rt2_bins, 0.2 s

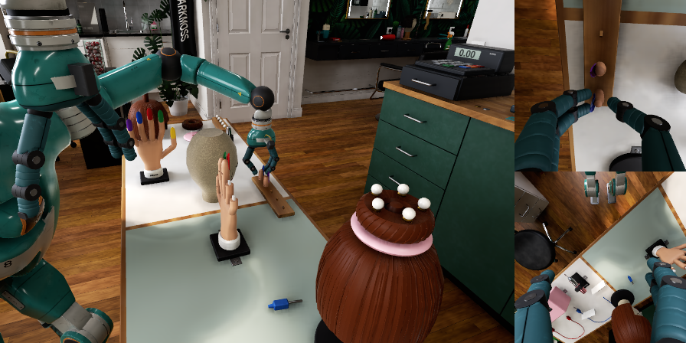R 436 -56 341, 0 0 -100, 0 100 0, 126, tips 0 -75 146, 12 74 147, -12 74 147. L 474 558 47, 0 0 -100, -79 -62 0, 21, tips 0 19 144, 12 -20 145, -12 -20 145. Camera 749 -319 533, -27 84 -47, 95 32 2

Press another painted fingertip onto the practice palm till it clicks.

0 128 128 128 128 128 128 0 128 128 128 128 128 128 128 128 128 128 128 125 128 128 128 229 128 124 127 128 132 128 128 132 128
